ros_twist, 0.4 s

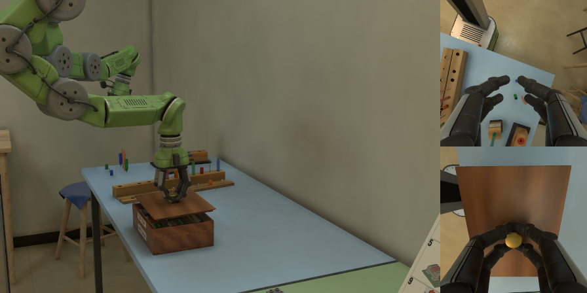R 384 -98 118, 3 1 -100, 100 2 3, 0, tips 19 -6 146, 18 6 146, -18 7 145, -18 -7 145. L 345 562 239, -31 -4 -95, -32 95 6, 11, tips 18 13 147, 18 -14 147, -18 -26 147, -18 28 147. Base. Camera -34 -1438 572, 38 90 -21, 92 -38 1

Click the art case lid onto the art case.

right_twist: {linear: {x: -0.002, y: -0.005, z: -0.013}, angular: {x: 0.00, y: 0.00, z: 0.00}}
right_gripper: {position: 0.000}
right_thumb: {thumb_x: 0.000, thumb_y: 0.000, thumb_z: 0.000}
right_index: {index_x: 0.000, index_y: 0.000, index_z: 0.000}
right_middle: {middle_x: 0.000, middle_y: 0.000, middle_z: 0.000}
right_ring: {ring_x: 0.000, ring_y: 0.000, ring_z: 0.000}
left_twist: {linear: {x: 0.000, y: 0.000, z: 0.000}, angular: {x: 0.00, y: 0.00, z: 0.00}}
left_gripper: {position: 0.011}
left_thumb: {thumb_x: 0.000, thumb_y: 0.000, thumb_z: 0.000}
left_index: {index_x: 0.000, index_y: 0.000, index_z: 0.000}
left_middle: {middle_x: 0.000, middle_y: 0.000, middle_z: 0.000}
left_ring: {ring_x: 0.000, ring_y: 0.000, ring_z: 0.000}
cmd_vel: {linear: {x: 0.000, y: 0.000}, angular: {z: 0.000}}
